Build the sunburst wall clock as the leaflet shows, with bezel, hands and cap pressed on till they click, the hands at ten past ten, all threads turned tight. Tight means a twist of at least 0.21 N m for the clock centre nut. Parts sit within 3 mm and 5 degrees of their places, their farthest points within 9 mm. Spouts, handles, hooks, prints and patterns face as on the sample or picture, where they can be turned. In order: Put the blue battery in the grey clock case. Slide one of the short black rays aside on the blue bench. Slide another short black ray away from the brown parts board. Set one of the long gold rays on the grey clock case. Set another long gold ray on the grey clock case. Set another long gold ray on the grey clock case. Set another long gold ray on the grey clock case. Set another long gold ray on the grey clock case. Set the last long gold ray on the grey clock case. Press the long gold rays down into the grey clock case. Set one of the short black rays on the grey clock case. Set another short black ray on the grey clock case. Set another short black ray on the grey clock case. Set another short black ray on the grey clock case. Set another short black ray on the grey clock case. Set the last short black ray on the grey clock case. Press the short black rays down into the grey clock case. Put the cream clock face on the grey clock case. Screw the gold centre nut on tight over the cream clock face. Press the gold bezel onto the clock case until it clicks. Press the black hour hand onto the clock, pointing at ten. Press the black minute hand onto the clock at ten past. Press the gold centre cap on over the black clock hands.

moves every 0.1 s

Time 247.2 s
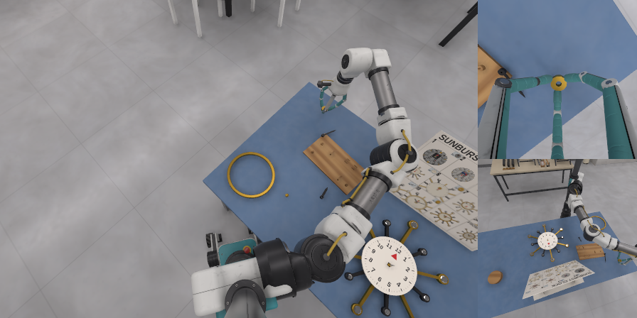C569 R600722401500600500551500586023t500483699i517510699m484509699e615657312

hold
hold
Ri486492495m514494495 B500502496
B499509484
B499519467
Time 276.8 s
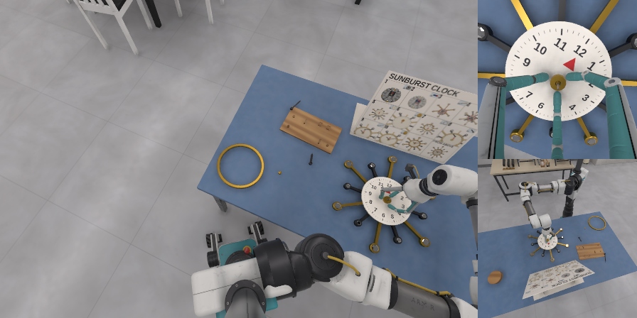C569 R650727296500600500594500465035t500476699i521512699m479512700e636647207

R500500499500511500500t500504501i496498501m505497500e501504501
R500500499500520499500i496498501
R500500499500525499500t500504500i496497500m505497500
R500500499500521500500t500506500i495497500m501500500
R499500500500515500500t500506500i498500500
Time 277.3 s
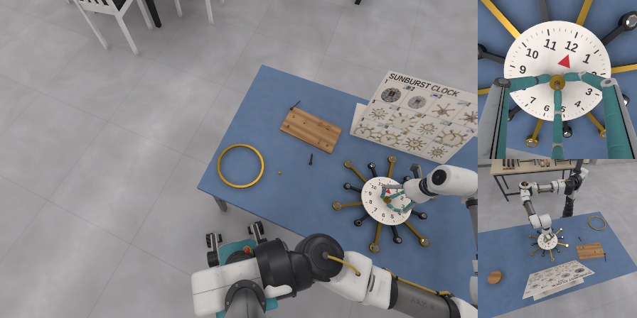C569 R651727296500600500583500445026t500481700i518509700m484511700e636647207

R499500500500511500500t500503499i495498498m505496498
R499500499500516500500t500510496i485493494m516489494e501503501
R500500499500525500500t500517493i475487490m525483489
R499499499500540500500t500520492i473486489m526482488e501503501
R499499500500553500500
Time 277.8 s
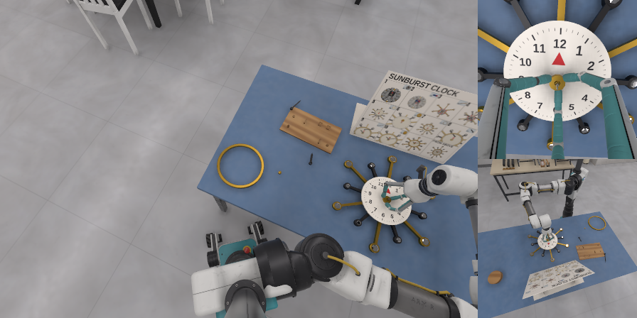C569 R651727296500600500564500423022t500482699i516508699m486510699e636647207

R499499500500562500500m524483489e501499502
R499499500500566500500i474487489m524482489
R499499500500567499500e501499502
R499499500500567499500
R499499499500567499500e501499503
